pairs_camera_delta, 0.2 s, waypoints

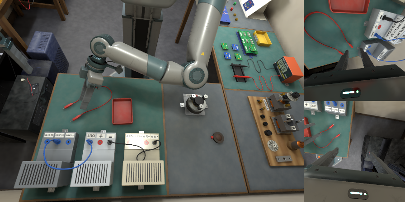R -499 -114 524, -14 43 89, -99 -5 -13, 128. L -289 5 642, -47 75 46, 38 64 -67, 44. Base. Camera 722, 14 -43 -89

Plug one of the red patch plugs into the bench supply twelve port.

R: position x=+0 y=+0 z=+0 rotation rx=+0.1 ry=+0.1 rz=+0.0 | L: position x=-64 y=-9 z=+22 rotation rx=+12.6 ry=-16.7 rz=-4.6 | base forward=+0 left=+0 turn_left=+0.0
